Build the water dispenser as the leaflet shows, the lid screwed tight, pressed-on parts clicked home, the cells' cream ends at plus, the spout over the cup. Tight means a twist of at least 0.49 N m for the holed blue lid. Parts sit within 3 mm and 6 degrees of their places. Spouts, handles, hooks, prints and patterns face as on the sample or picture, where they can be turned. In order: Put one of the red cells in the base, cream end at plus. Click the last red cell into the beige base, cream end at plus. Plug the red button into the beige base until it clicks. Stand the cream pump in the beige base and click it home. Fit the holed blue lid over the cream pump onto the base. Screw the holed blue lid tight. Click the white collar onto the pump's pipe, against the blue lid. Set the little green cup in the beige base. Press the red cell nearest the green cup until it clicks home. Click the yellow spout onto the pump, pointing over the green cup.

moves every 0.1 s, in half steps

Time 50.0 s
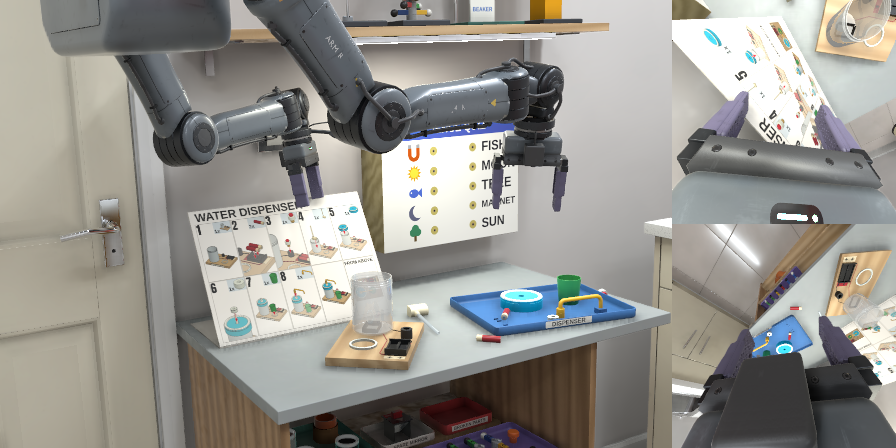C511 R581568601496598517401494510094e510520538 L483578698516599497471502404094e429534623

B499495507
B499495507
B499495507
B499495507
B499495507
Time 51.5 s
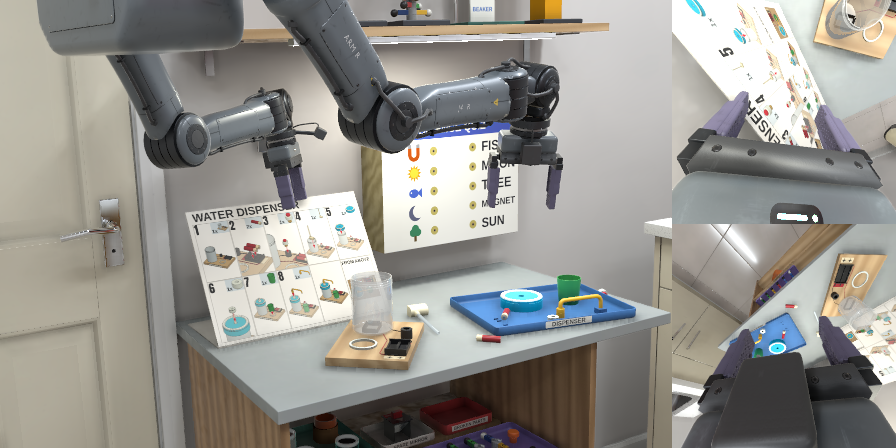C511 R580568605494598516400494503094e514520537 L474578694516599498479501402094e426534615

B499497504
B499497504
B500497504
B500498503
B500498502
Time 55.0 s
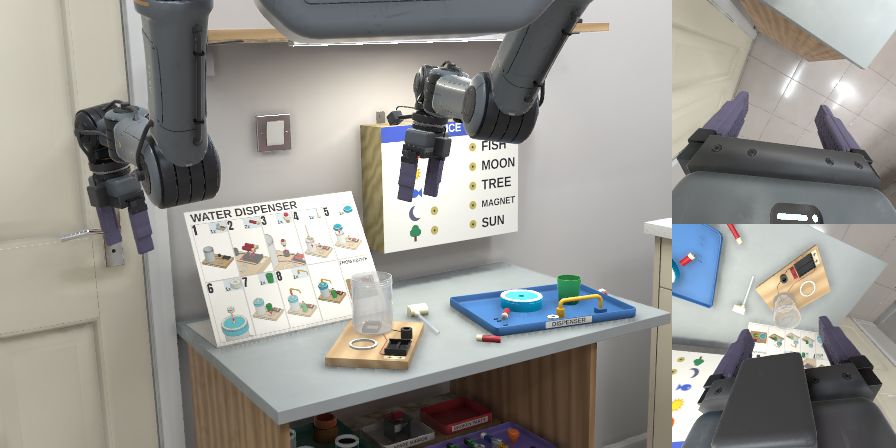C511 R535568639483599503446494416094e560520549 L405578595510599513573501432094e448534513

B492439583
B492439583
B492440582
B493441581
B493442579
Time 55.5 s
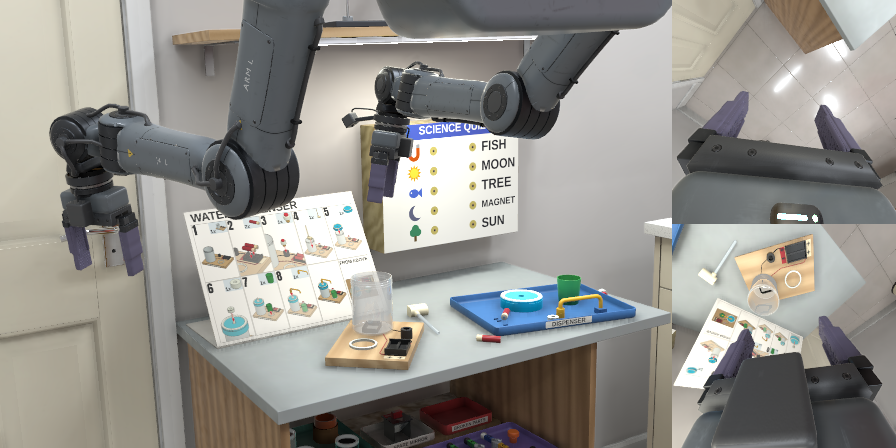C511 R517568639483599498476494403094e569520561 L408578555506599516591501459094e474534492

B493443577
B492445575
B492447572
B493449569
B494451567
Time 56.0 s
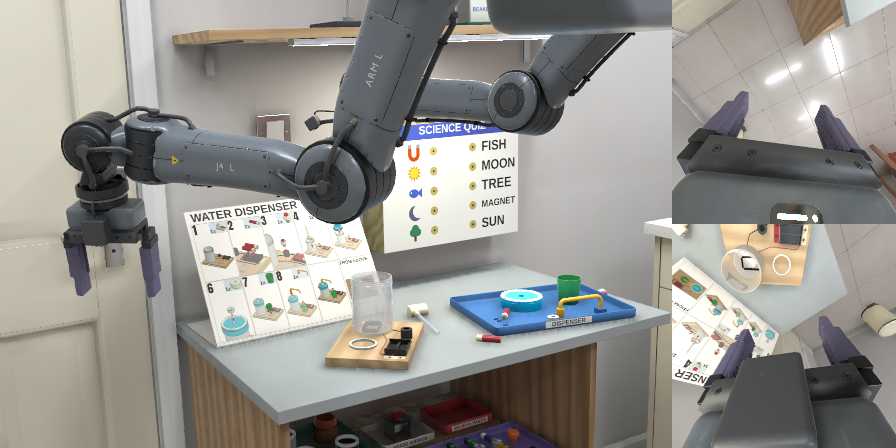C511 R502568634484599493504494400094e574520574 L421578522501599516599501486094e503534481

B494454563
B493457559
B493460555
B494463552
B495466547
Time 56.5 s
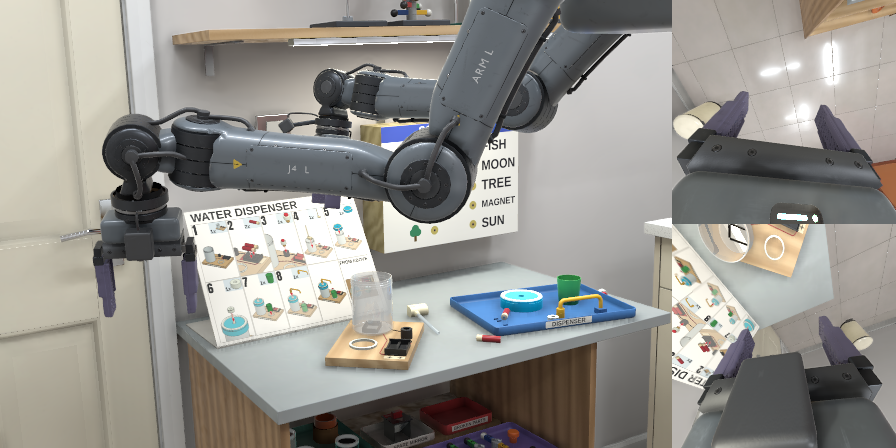C511 R491568627486599490527494404094e575520584 L437579500497599516600501509094e527534478

B495469543
B495472538
B496476533
B497480527
B497483522
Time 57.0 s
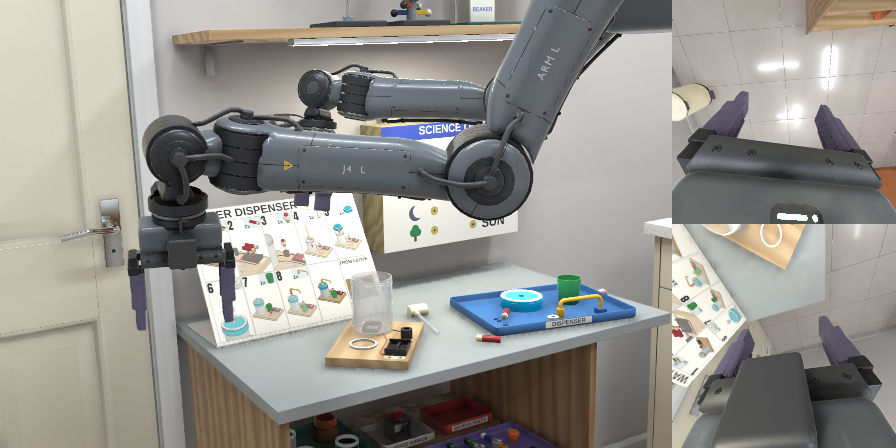C511 R485568621488599488540494409094e574520591 L450578488495599516597501523094e541534479

B497487518
B498491513
B499495507
hold
hold
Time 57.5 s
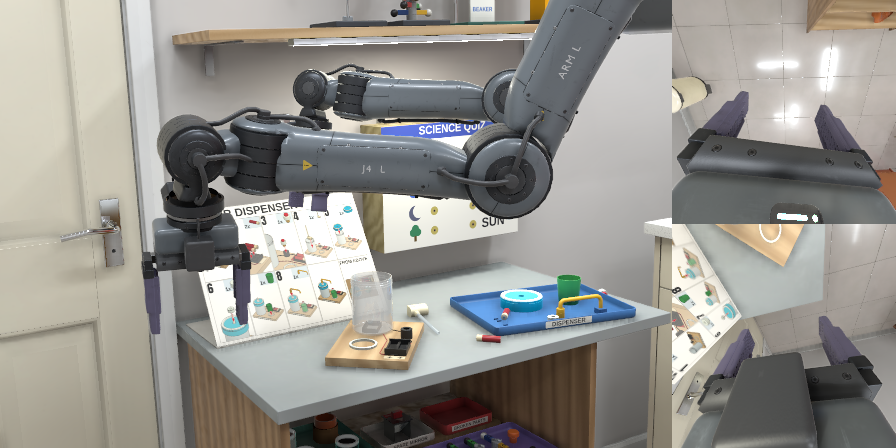C511 R483568620488598487544494410094e574520593 L454578485494599515596501527094e546534479

hold
R500502500 L500502500
R500514500e500514500 L500514500e500514500
R500532500e500532500 L500532500e500532500
R502542500e500542500 L502542500e500542500
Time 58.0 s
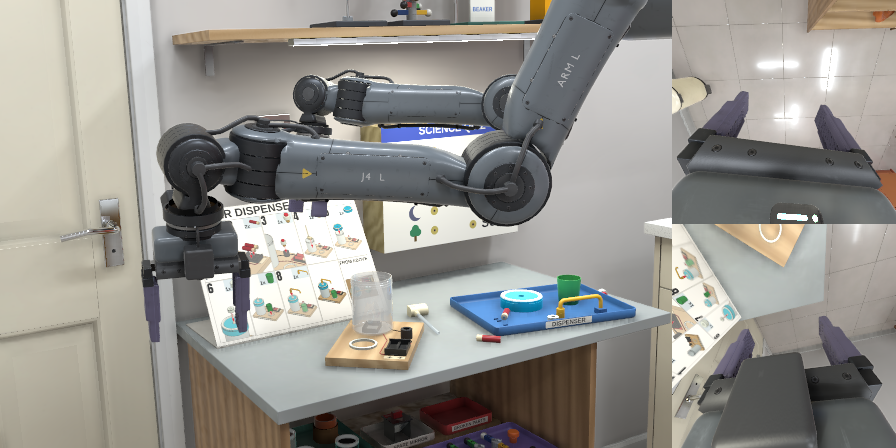C511 R483572620488598487544494410094e574524593 L454582485494599515596501527094e546537479

R500542500e500542500 L502542500e500542500
R500534500e500540500 L500536500e500540500
R500520500e500526500 L500522500e500526500
hold
L498498500
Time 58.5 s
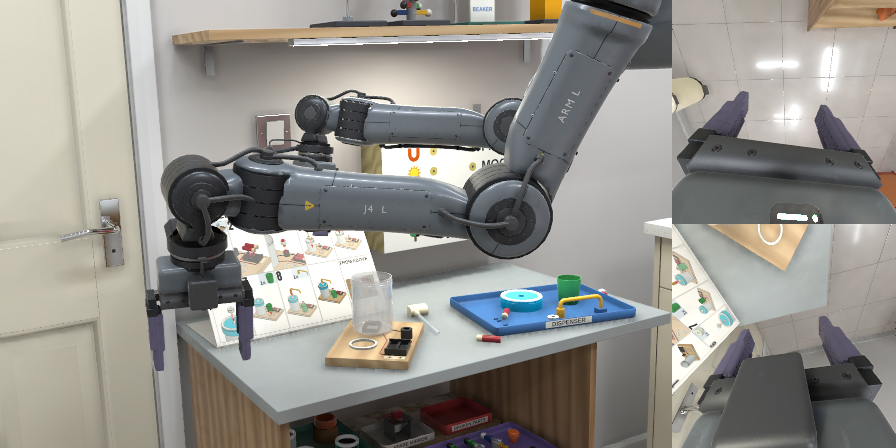C511 R484579620488598487544494410094e574532593 L454590485494599515596501527094e546545479

hold
hold
hold
R508504506502500502460
R519508513504500506460
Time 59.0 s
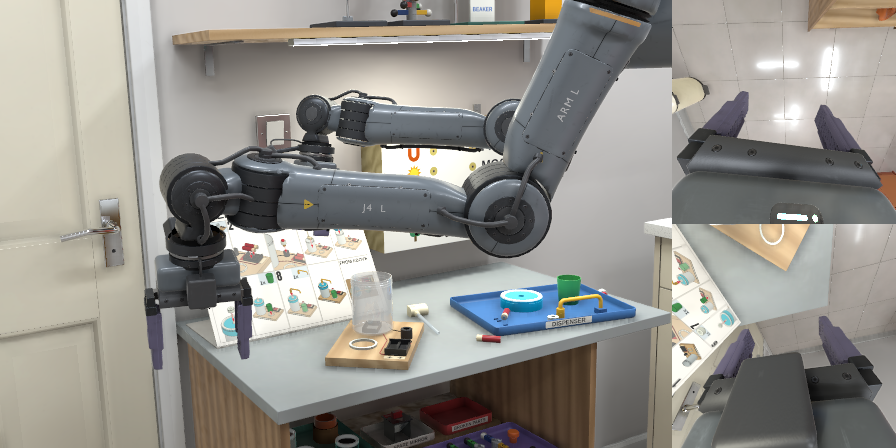C511 R485580621487598488544495410094e575532593 L454590485494599515596501527094e546545479

R537516522508502510460
R553524532513502515460
R572532545517502519460
R586536552519502521470
R593538558521502519500
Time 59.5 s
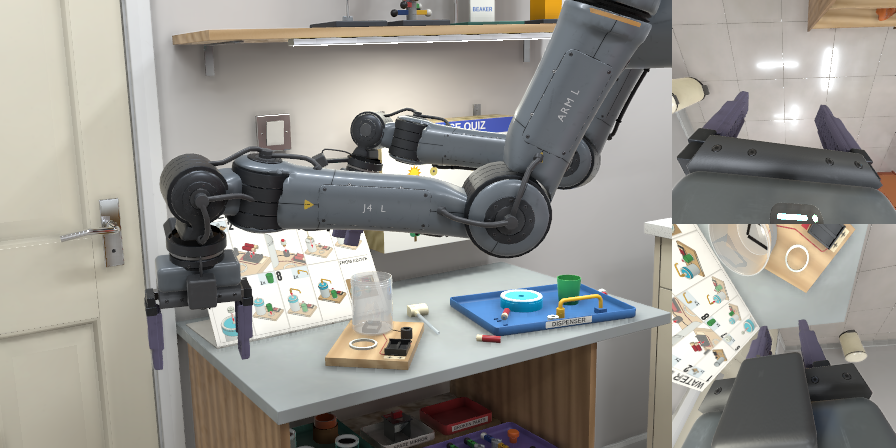C511 R503587632470595503541516410035e596546589 L454590485494599515596501527094e546545479

R595538558523502515500
R597540559524500509500
R597540559522496505500
R597540559520488499500e584510502
R599542557520482491500e580504510
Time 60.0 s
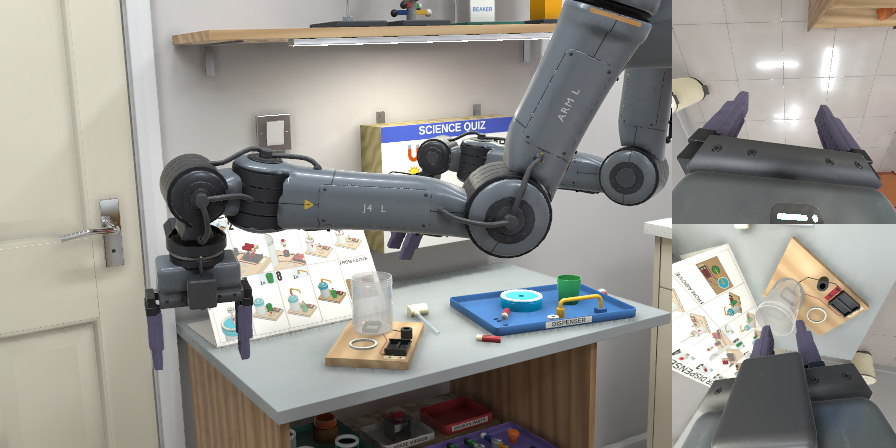C511 R531598648465591521546536419034e623553587 L454590485494599515596501527094e546545479

R603544557519476485500e569500513
R602544553517472481500e559498517
R602544553513470475500e549496520
R604546553509470470500e539494526
R604546553503470470500e530492533
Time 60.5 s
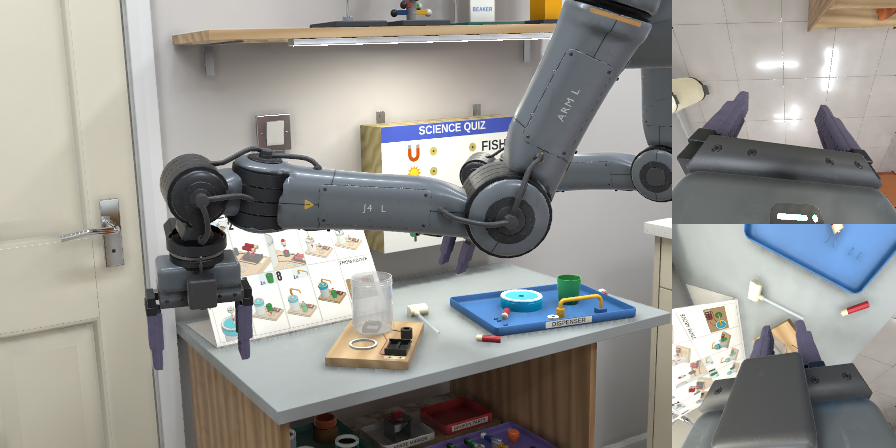C511 R560611663479595525573532440034e639552592 L454590485494599515596501527094e546545479

R604546551499470468500e524492539
R600548551500470466500e522490545
R594550546498470466500e520486549
R580544538495476470500e516484549
R563534531497482478500
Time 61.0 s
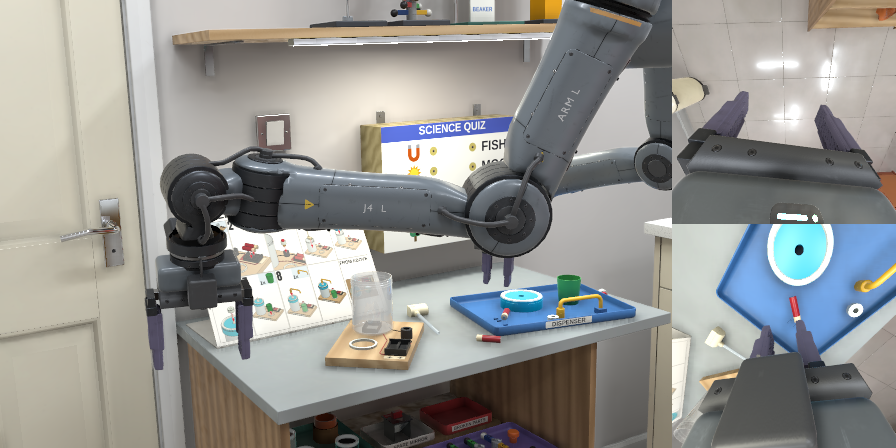C511 R585624676502598521592506462034e645548605 L454590485494599515596501527094e546545479

R539526520497486486500
R522516511498492490500
R508506504
hold
hold
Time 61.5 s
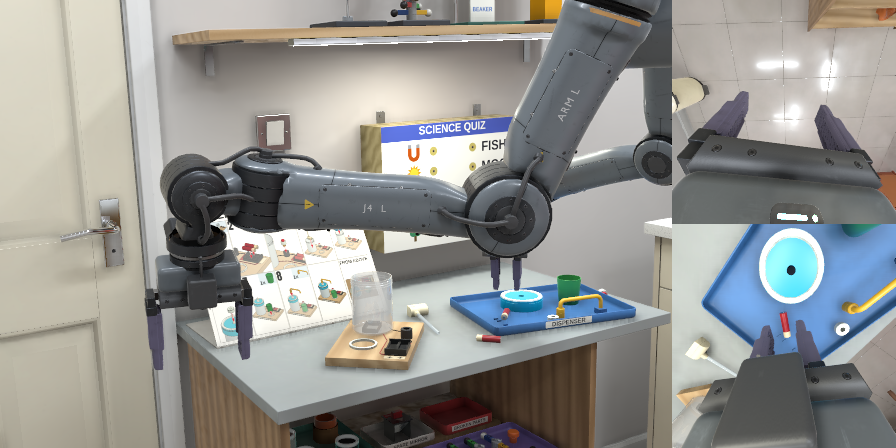C511 R589627678507598520594500467034e646547609 L454590485494599515596501527094e546545479

hold
hold
hold
R500512500
R500526502
R500540504498500500500
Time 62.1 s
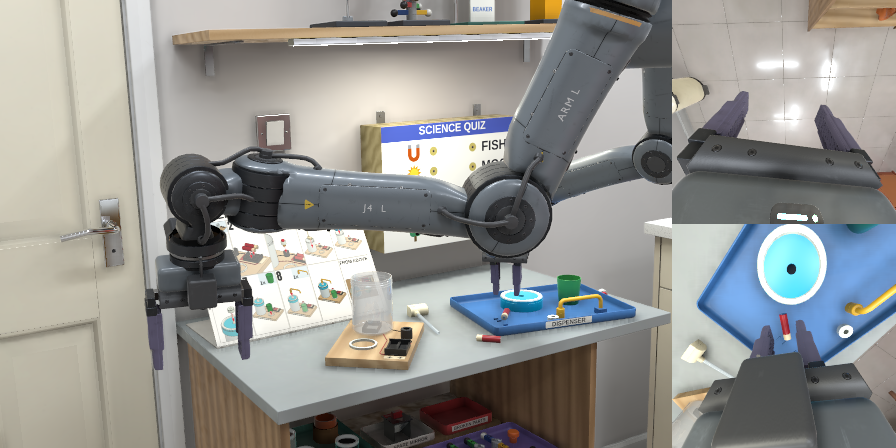C511 R589631678507598520594500467034e646547610 L454590485494599515596501527094e546545479

R500552504
R500548506
R502538504502500500466
R500524502
R500512500
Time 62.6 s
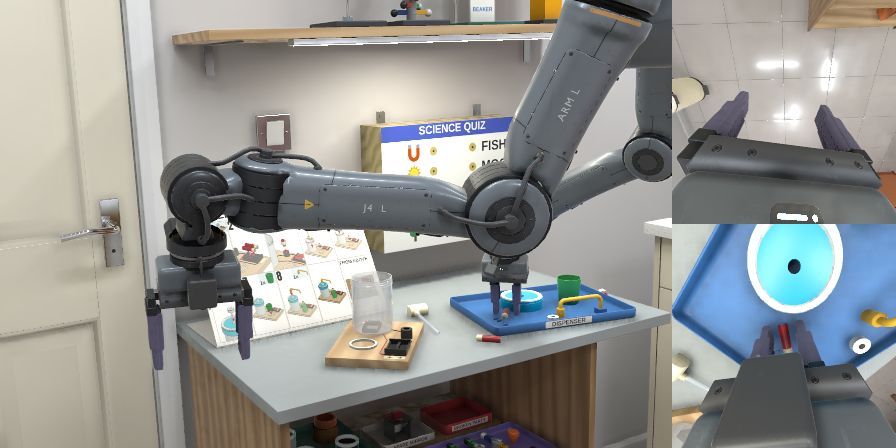C511 R589641679507598520594500467034e643546614 L454590485494599515596501527094e546545479

R500504502
hold
hold
hold
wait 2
R498492498
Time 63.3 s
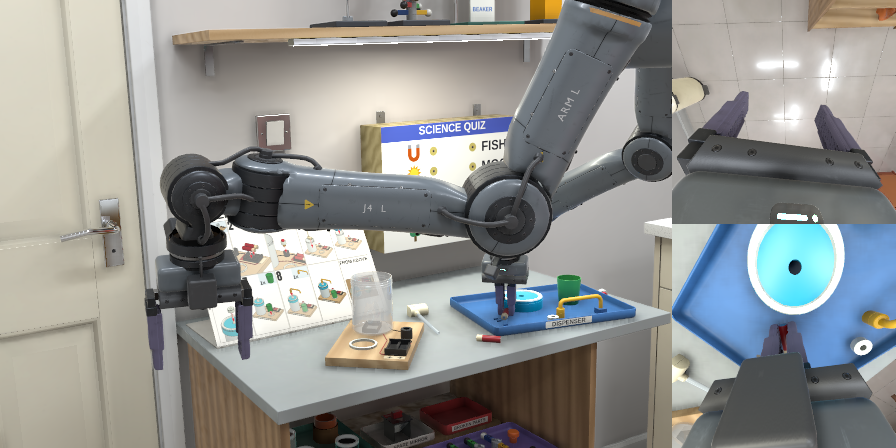C511 R589642680507598520594500467012e643546615 L454590485494599515596501527094e546545479

R492480492
R475468479498498500500
R456462464498496500500
R432464447500496500500
R419468434500496500500
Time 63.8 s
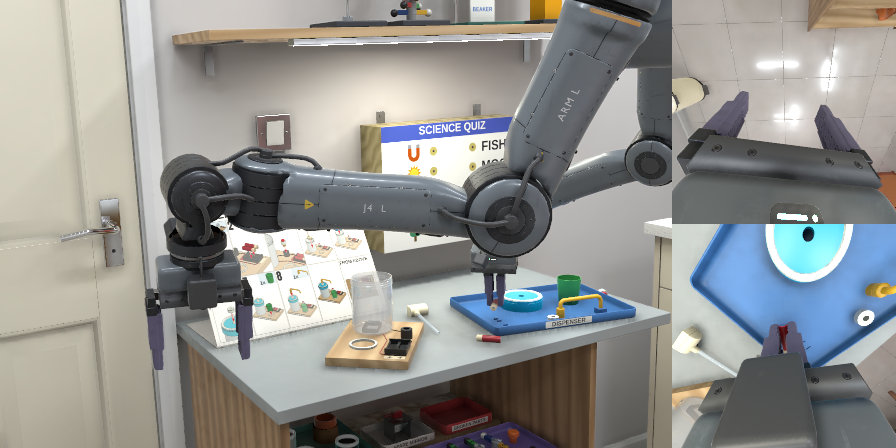C511 R580633672507598519595500469012e642548610 L454590485494599515596501527094e546545479

R411474426500494500500
R409480426500494500500e466506496
R407484424500496500500
R407486426500496500500
R407488424500496500500
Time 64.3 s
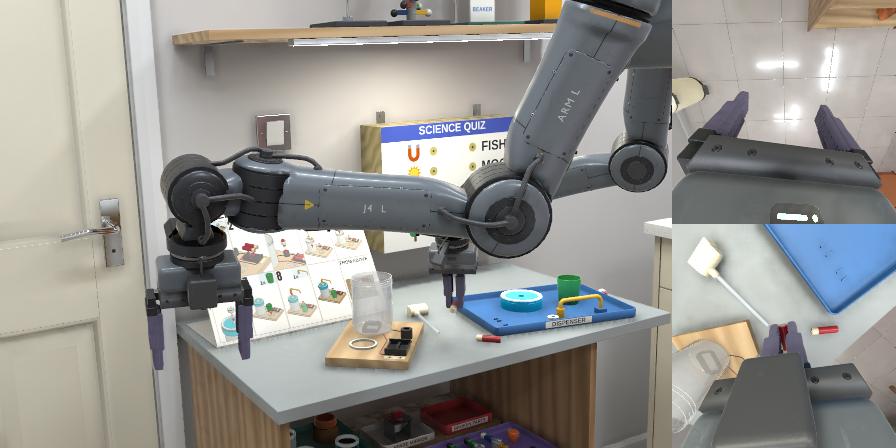C511 R555628651506598520596500474012e631549607 L454590485494599515596501527094e546545479

R408490422
R407494424
R409498424498498502500
R419504432
R431510441500500500500
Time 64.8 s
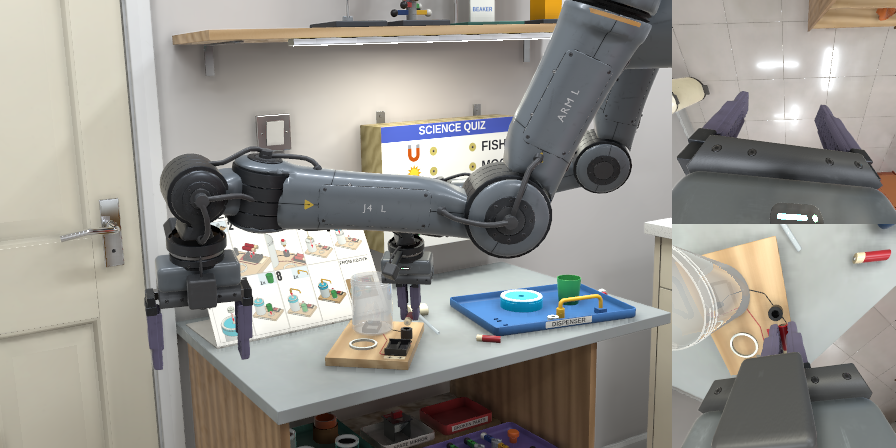C511 R530627630505598520597500475012e613548605 L454590485494599515596501527094e546545479

R452510460
R471508477
R488506491
R498502498
hold
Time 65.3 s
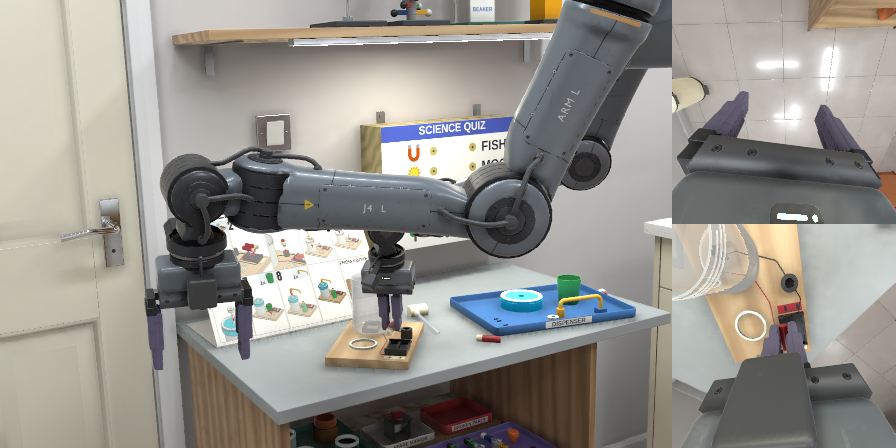C511 R522628623505598520597500475012e605547603 L454590485494599515596501527094e546545479

hold
hold
R500510500494500502500
R502518500490498504500
R502520498488498503500
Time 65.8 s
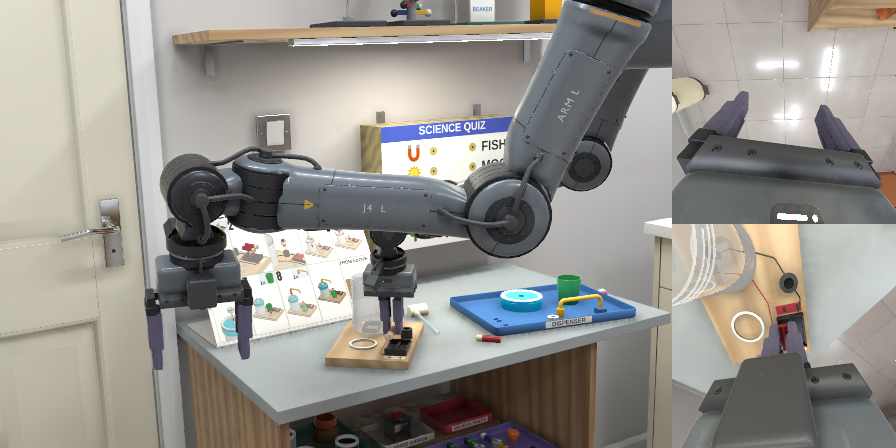C511 R523631623504599515597500476012e605547602 L454590485494599515596501527094e546545479

R500518498488500503500
R500516500
R500512502
R502508502
R500504504
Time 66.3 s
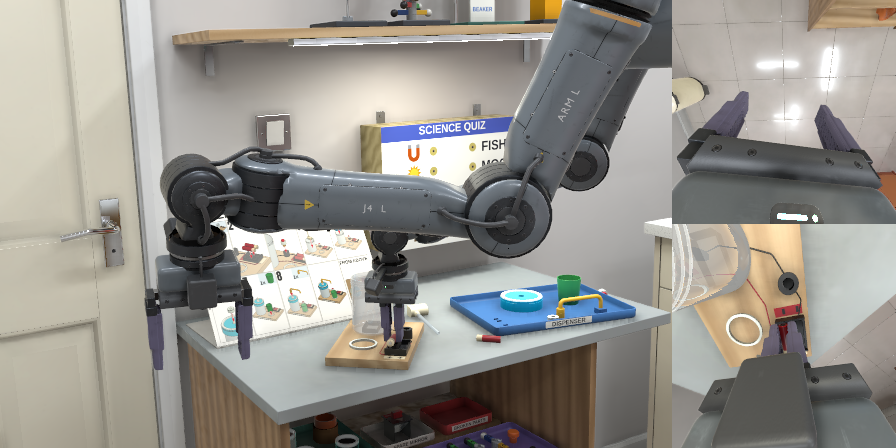C511 R523635624503599511597500476012e604547601 L454590485494599515596501527094e546545479

R500504502504498498500
R500504500510500496500
R500504500514500497500
R500504500512500497510
R500502500508500498508
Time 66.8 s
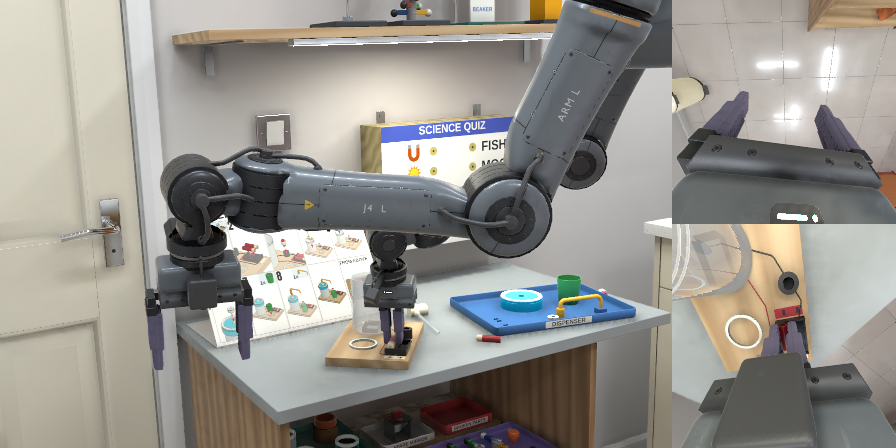C511 R523636624505598520597499476012e602546603 L454590485494599515596501527094e546545479

hold
hold
hold
hold
hold
hold
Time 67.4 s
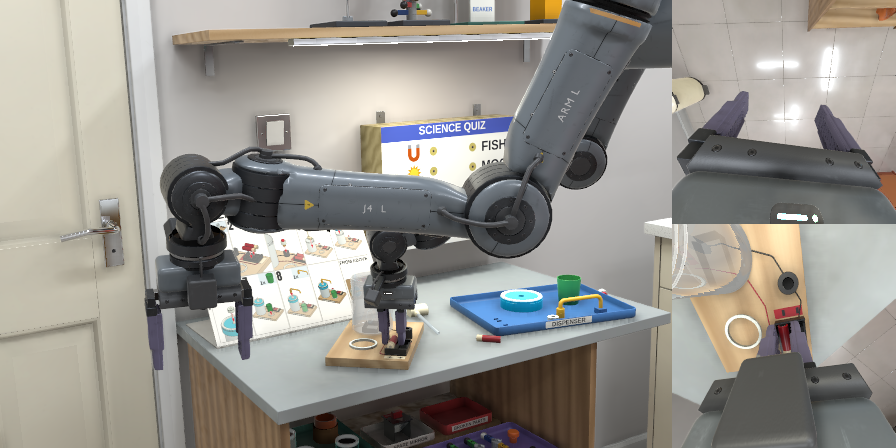C511 R523636624505598520597500476020e602546603 L454590485494599515596501527094e546545479

hold
R500500500
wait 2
R500490500
R500480498498500500480
R497482484486500503500e508504492
R493486472478500507500
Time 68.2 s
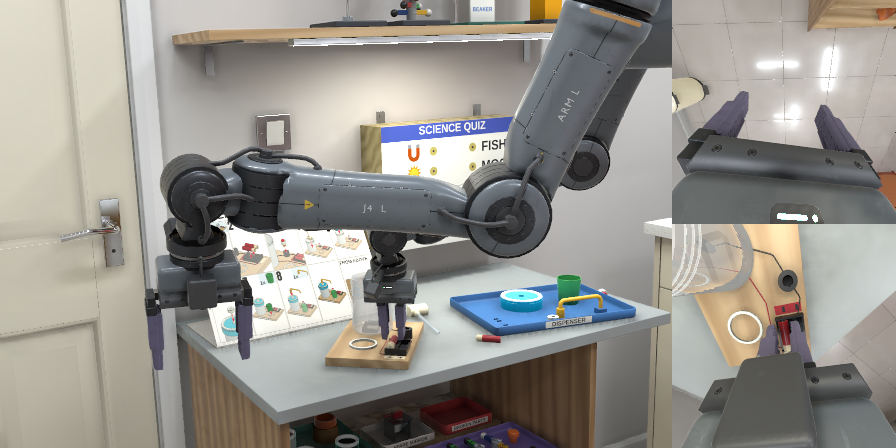C511 R522633622504599516597500476020e604547602 L454590485494599515596501527094e546545479

R495494482484500505500
R498502494
R500508500
R500516500
R504522498
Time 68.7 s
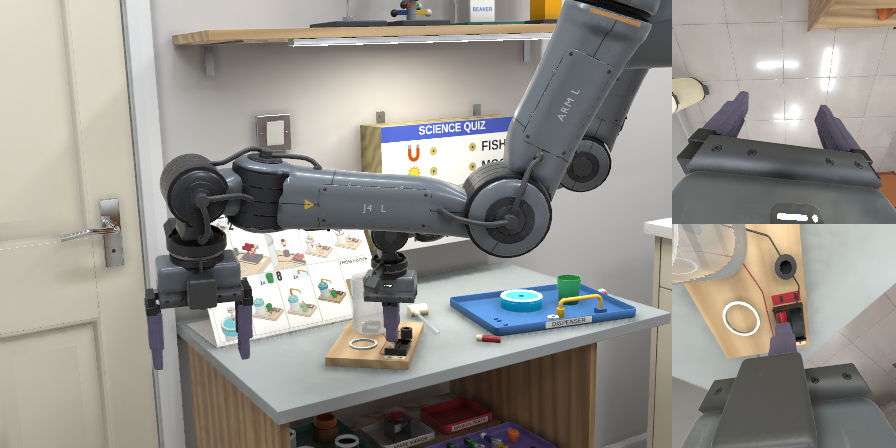C511 R522633620502600509597500476000e604547600 L454590485494599515596501527094e546545479

R508528496
R514538495
R520544493
R520544493
R502502496500500500510
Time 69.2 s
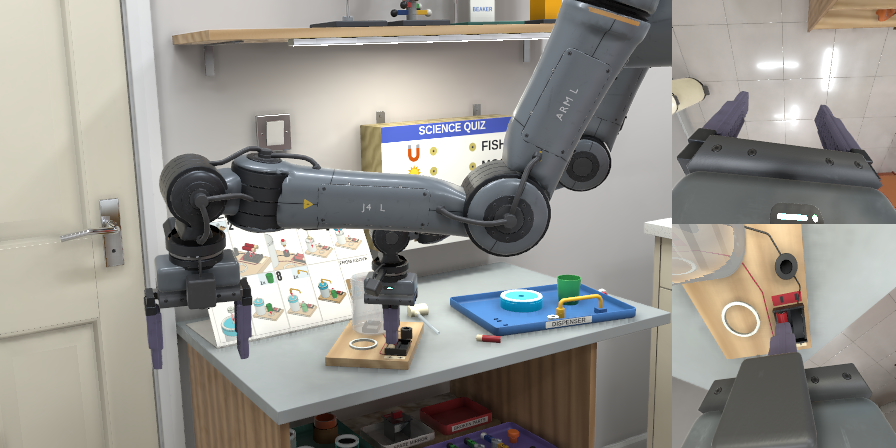C511 R522634620500600508597502476000e604547600 L454590485494599515596501527094e546545479

R502502496500500498505
hold
R500502502502500500500
hold
R502502500
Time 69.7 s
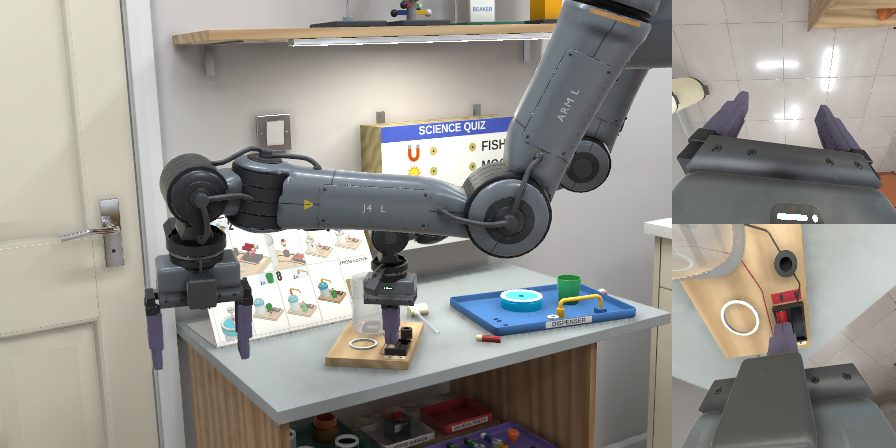C511 R521634619501600508597501476000e604547599 L454590485494599515596501527094e546545479

hold
R504504502
R506508504500500498500
R510516502
R514526501
R518538499
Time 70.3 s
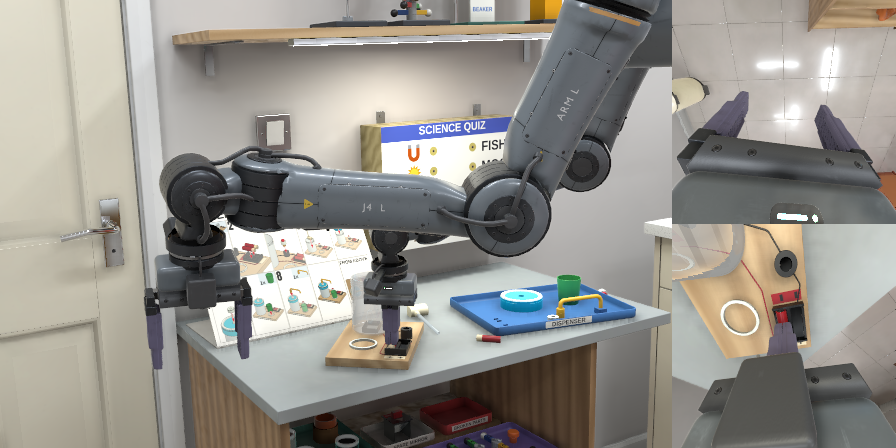C511 R521634619501600508597501476000e604547599 L454590485494599515596501527094e546545479

R522542497
R502502498500500500500
hold
hold
R502502500
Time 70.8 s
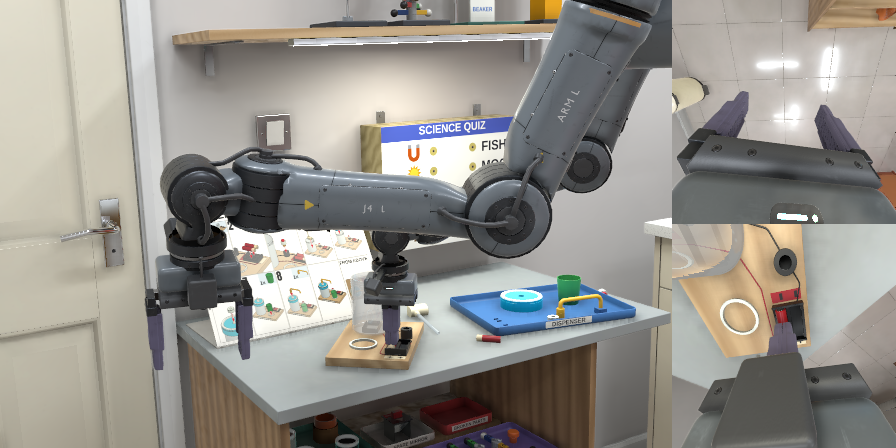C511 R521634619500600507597501476000e604548599 L454590485494599515596501527094e546545479

hold
R502502500500500500540
R506498502500500500540
R510492504500500500540
R524482511500500500540
R539474518500500500540
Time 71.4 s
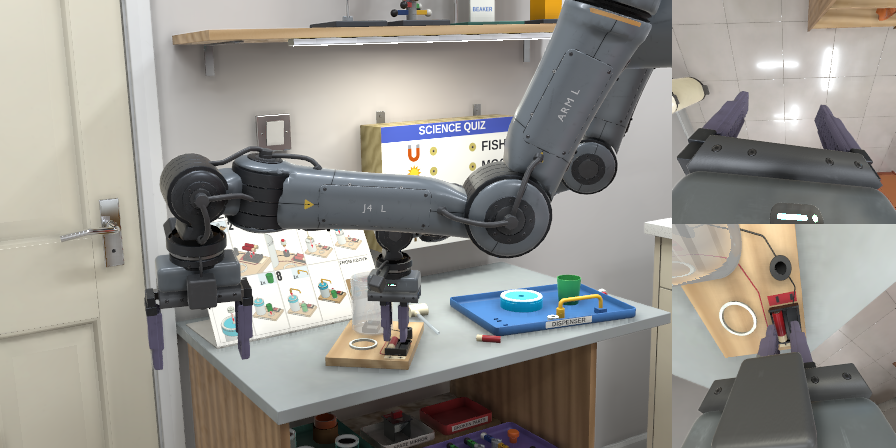C511 R524632620500600507597502476027e608549599 L454590485494599515596501527094e546545479

R563470525502502498540
R583470534502502498528
R598474543502504498500
R608478547504506498500
R608488547506508496500
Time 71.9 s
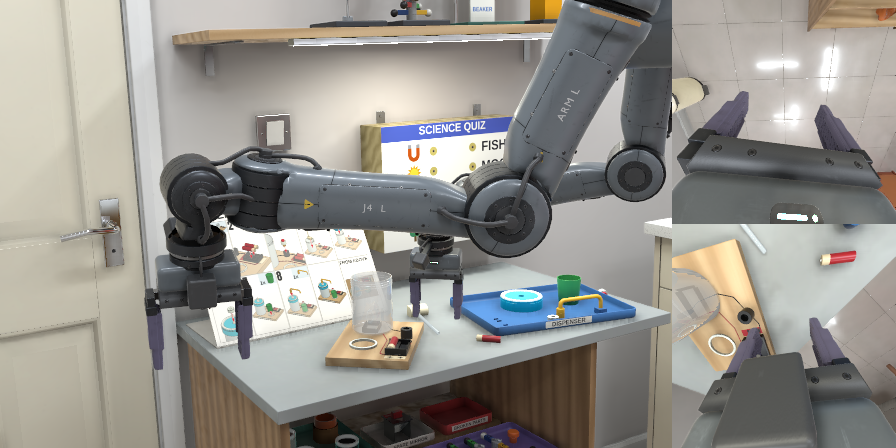C511 R548625630501600510596501473070e630552595 L454590485494599515596501527094e546545479

R604498545508510494500
R590504540508510496500
R575508533508508496500
R551510524e537490512
R529508515502502498500
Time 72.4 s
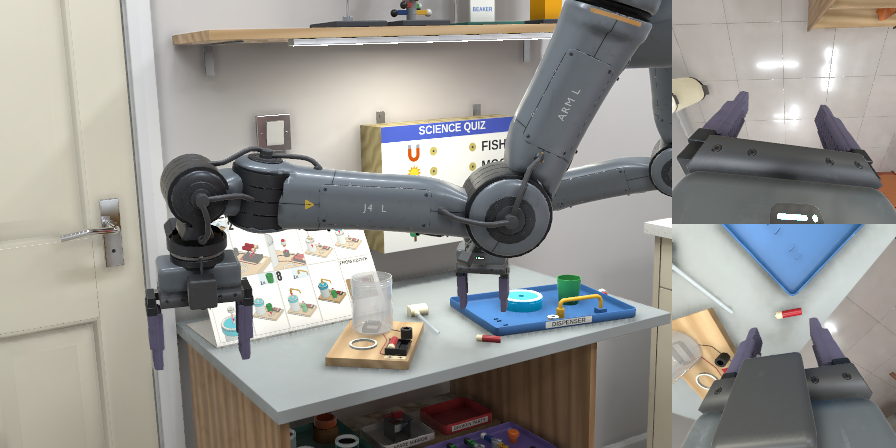C511 R570626640505599516594500466070e647550595 L454590485494599515596501527094e546545479

R514506509502502498500
R504504500
hold
hold
R500502502
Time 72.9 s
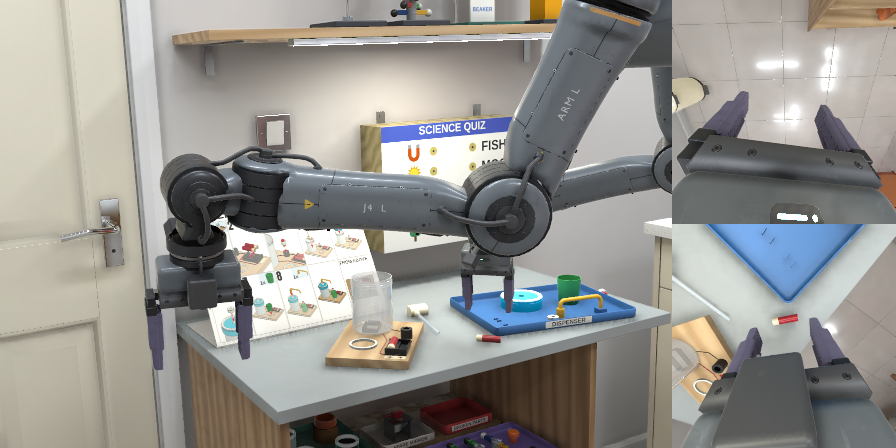C511 R572627641506598517594500466070e648550596 L454590485494599515596501527094e546545479

R500510502
R500524502500500502500
R500540504
R502552504
R502548504
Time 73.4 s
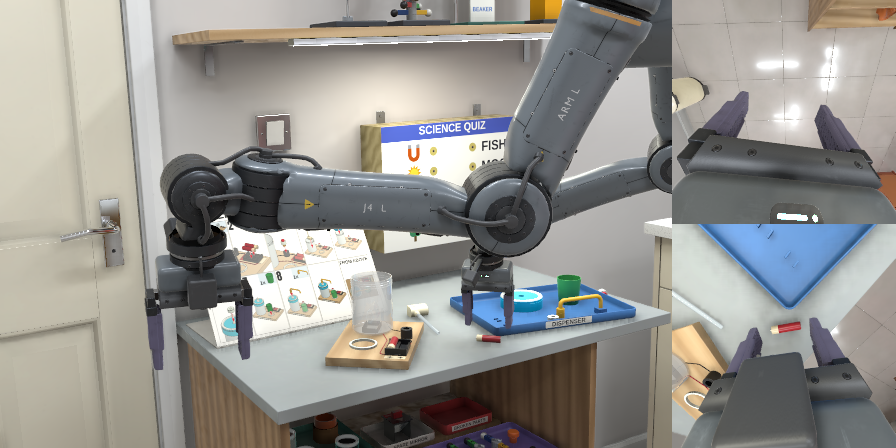C511 R572636642506598517594500466070e647549599 L454590485494599515596501527094e546545479

R502538502498500500460
R500524502500500500460
R498514502500500500460
hold
R500500500500500500460
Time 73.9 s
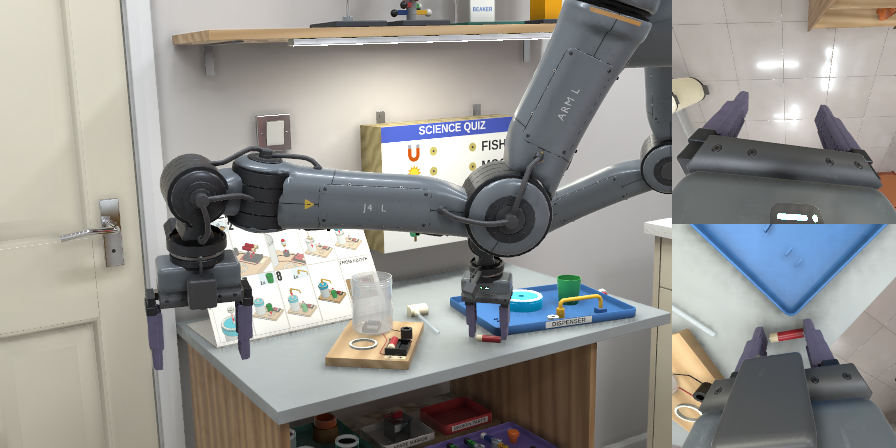C511 R572641642506599516594500465050e644549601 L454590485494599515596501527094e546545479

R500500498500500500460
R500500500500500500490
R500500500500500500490
R500500500500500500490
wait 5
R500492500500498502500
R496484498500494504500
R486476493502482506500
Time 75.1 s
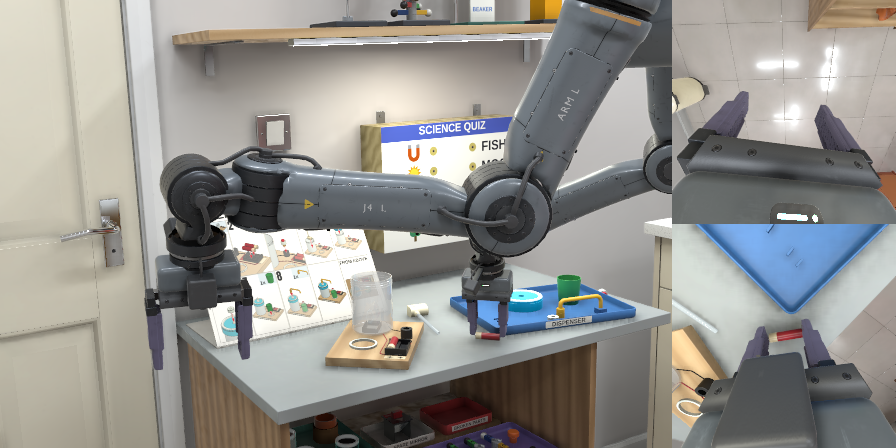C511 R572639642504599516595501468049e646549600 L454590485494599515596501527094e546545479

R474466491504470510500
R459462484503456514500e523490521
R445464477505444516500e518486535
R435468475509436514500e510484543
R429474469511432513500e496486548
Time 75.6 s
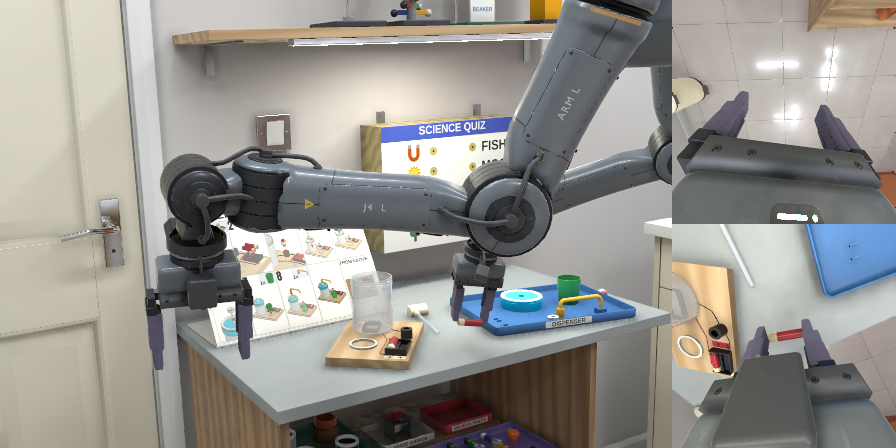C511 R560630637484597519598514513049e650546607 L454590485494599515596501527094e546545479

R429478467512434509500e484488549
R431482467512436505500e470488547
R431484467514434503500
R431488467514434501500
R432492465514436499500
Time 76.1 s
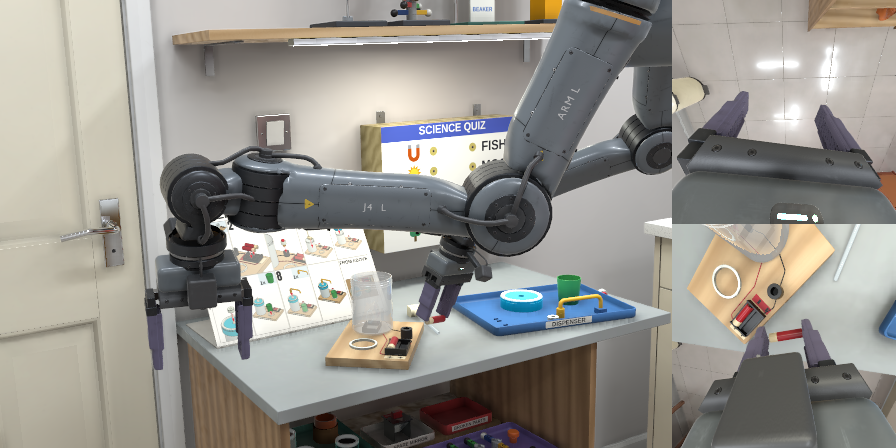C511 R540625627468594515569512571049e641543620 L454590485494599515596501527094e546545479

R434496465514438501500
R441502471514446501500
R453506478514454503500
R467508482510466502500
R482508491506480502500
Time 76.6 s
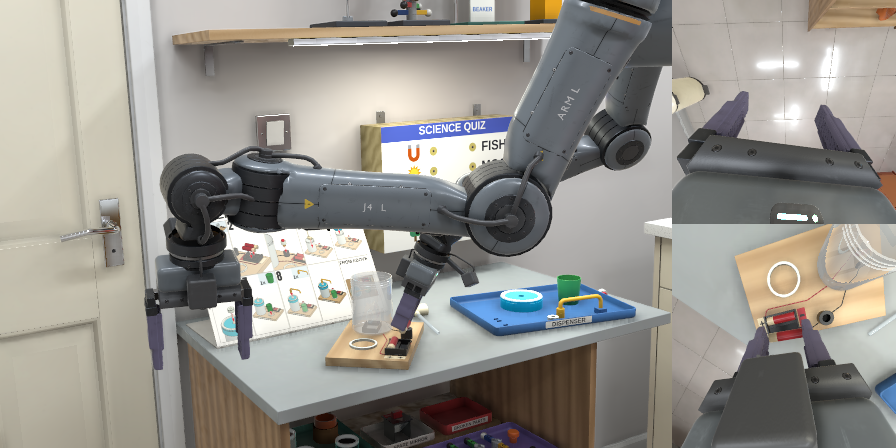C511 R526626620461592510528501596049e629541625 L454590485494599515596501527094e546545479

hold
hold
R500500500
hold
R500502500498500500500
R500508498494500502500
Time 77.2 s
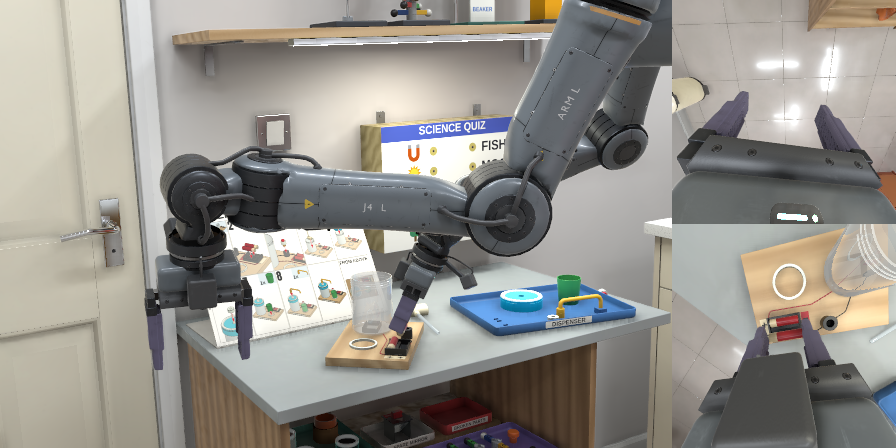C511 R525627620460591509525501597049e628541626 L454590485494599515596501527094e546545479

R500516496490500502500
R500520496488498501500
R498518500488498503500
R500514500492500502500
R502510500
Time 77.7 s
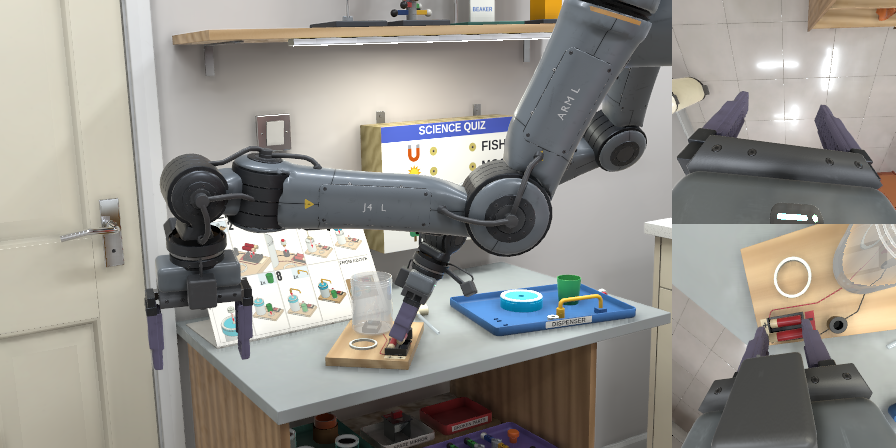C511 R525631619458591500524511597049e627542624 L454590485494599515596501527094e546545479

R500508502
R500506504
R502506502506500498500
R500506500510500496500
R500506496512500497500
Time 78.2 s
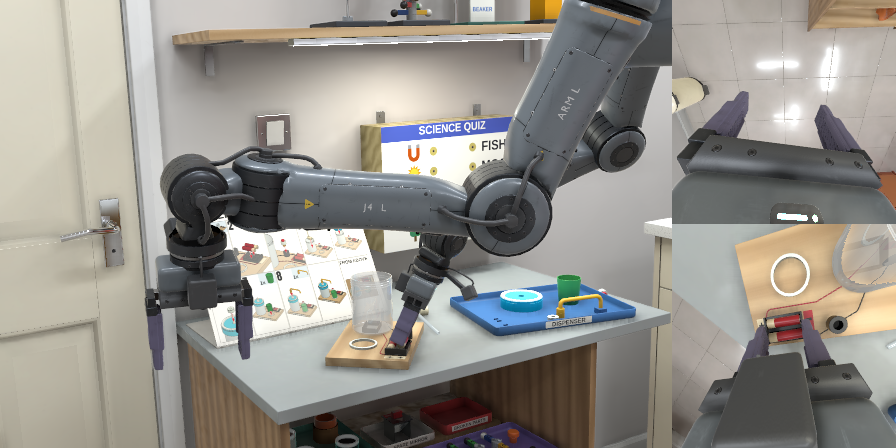C511 R525633619460591504524507597049e626542624 L454590485494599515596501527094e546545479

R498504498512500499513
R498504498508500498500
hold
hold
R500500500
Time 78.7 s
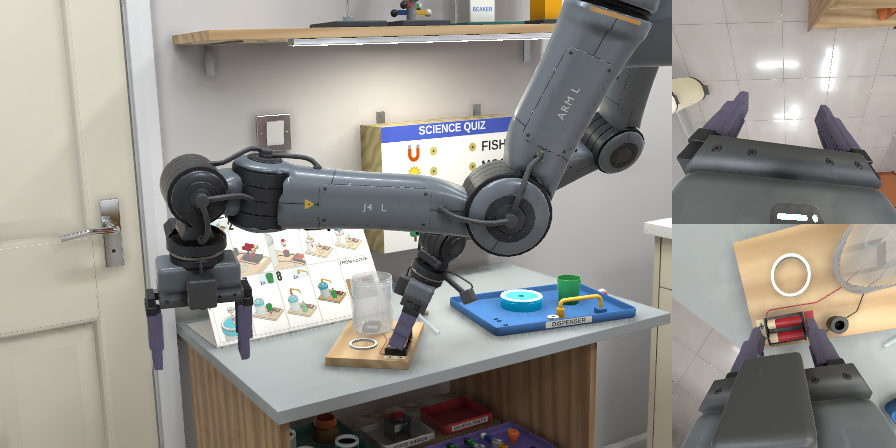C511 R524634619461592509524501597062e625542623 L454590485494599515596501527094e546545479

hold
hold
hold
R500490500
R500482500500500496460
